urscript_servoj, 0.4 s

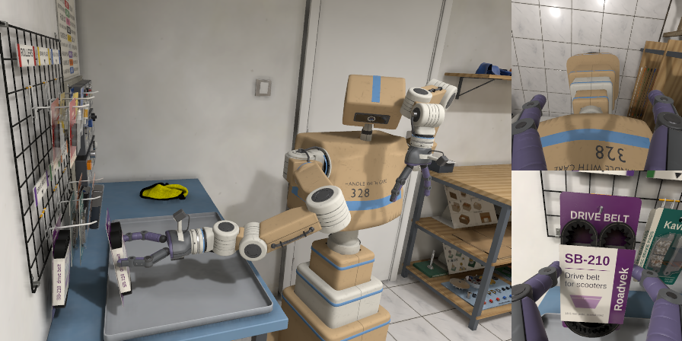R joints 92 15 119 106 -30 -21 8, 169 -838 157, -14 -99 -1, -99 14 3, 81, tips 0 -50 146, 0 48 147. L joints 160 -16 -111 81 -50 68 -69, 281 -43 238, 0 0 -100, 0 -100 0, 126, tips 0 75 146, 0 -74 147. Torso joints 382. Base. Camera 917 -932 566, -84 47 -28, 47 88 7
servoj([1.6023, 0.2646, 2.0757, 1.8526, -0.5269, -0.3752, 0.1446]) # right
rq_move(92) # right
set_thumb([0.000, -0.050, 0.146]) # right
set_index([0.000, 0.048, 0.147]) # right
servoj([2.7955, -0.2859, -1.9327, 1.4051, -0.8774, 1.1955, -1.2043]) # left
rq_move(0) # left
set_thumb([0.000, 0.075, 0.146]) # left
set_index([0.000, -0.074, 0.147]) # left
set_torso([0.382])
set_base([0.000, 0.000, 0.0000])

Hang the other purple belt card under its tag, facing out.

servoj([1.5505, 0.2859, 2.0873, 1.8097, -0.5718, -0.3501, 0.1837]) # right
rq_move(121) # right
set_thumb([0.000, -0.022, 0.142]) # right
set_index([0.000, 0.009, 0.139]) # right
servoj([2.7945, -0.2861, -1.9338, 1.4050, -0.8771, 1.1958, -1.2050]) # left
set_base([0.000, 0.000, 0.0003])
